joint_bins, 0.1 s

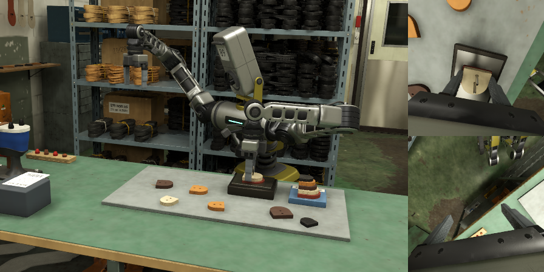R joints -10 136 36 81 -45 112 -161, 356 -348 285, 0 0 -100, 0 100 0, 110. L joints 139 65 -124 116 -68 93 -13, 365 292 68, 0 0 -100, -86 -52 0, 57. Torso joints 222. Base. Camera 1389 1110 512, -68 -69 -24, -72 70 4

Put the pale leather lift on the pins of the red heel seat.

128 128 128 128 128 128 128 255 128 128 128 128 128 128 129 162 128 128 128 128
